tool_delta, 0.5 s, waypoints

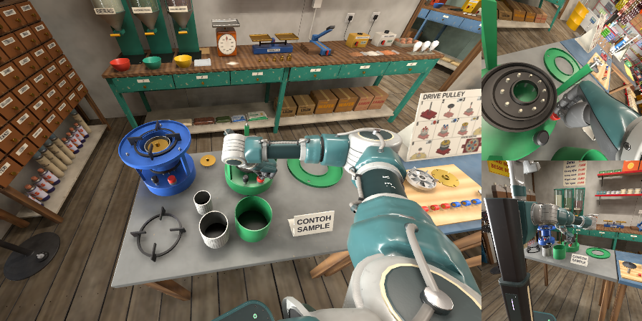R 76 543 416, 1 100 3, 92 -2 40, 0, tips 14 47 122, 23 46 124, 5 47 123, -10 41 58, -22 41 52. Base. Head -23 48. Camera 643, 0 74 67, 100 0 0

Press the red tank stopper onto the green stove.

R496488460501498490576t500454503i501547502m501547502r500499506l501499506 B500500500
